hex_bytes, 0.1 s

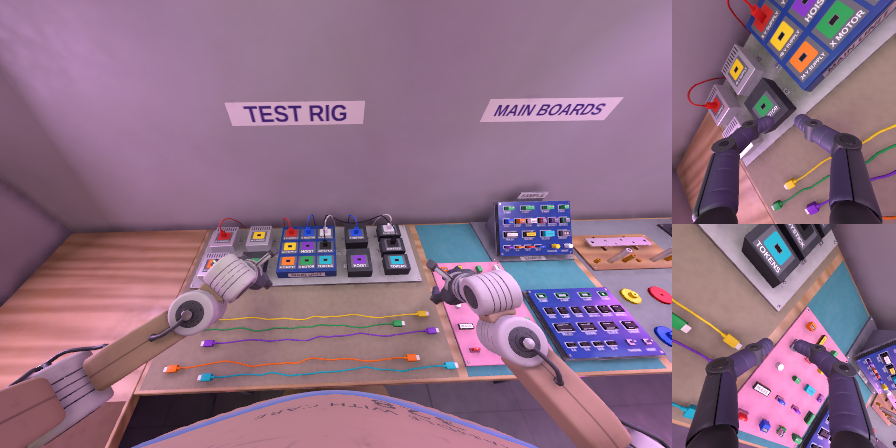R 289 566 288, 11 86 51, 66 -44 61, 24, tips 0 -21 146, 0 20 147. L -221 564 327, -13 83 55, 69 47 -55, 23, tips 0 21 146, 0 -20 147. Base. Head 0 48. Camera 1489, 0 75 67, 100 0 0

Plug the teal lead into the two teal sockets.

7A077782085179673ECF48008008008008008007128528077C77878FCD10800800800800800800800800800800800
